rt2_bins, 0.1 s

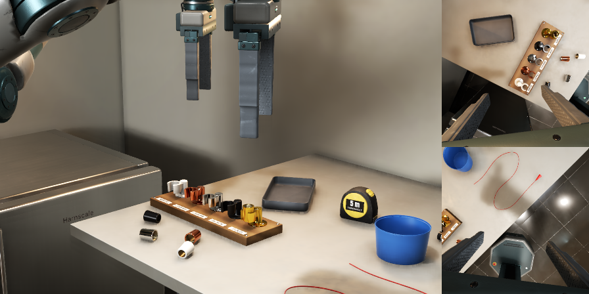R 611 46 315, 0 0 -100, 0 -100 0, 128. L 415 527 254, 0 0 -100, 0 -100 0, 106. Camera 762 -962 559, -19 94 -27, 98 20 0

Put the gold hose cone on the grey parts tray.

0 128 128 128 128 128 128 0 138 116 121 127 128 128 75
